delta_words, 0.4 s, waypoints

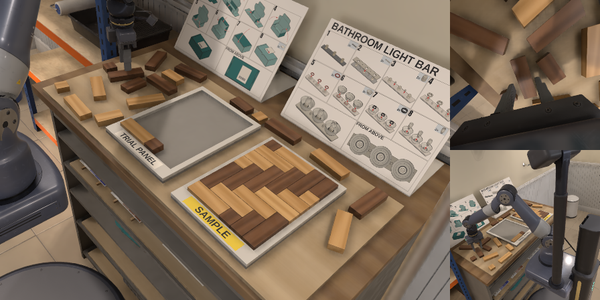R -246 677 1172, 0 100 0, 42 0 -91, 43. Base. Camera 741, 5 65 76, 100 -8 0

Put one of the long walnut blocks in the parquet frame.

R down 31 away 1 B500500500
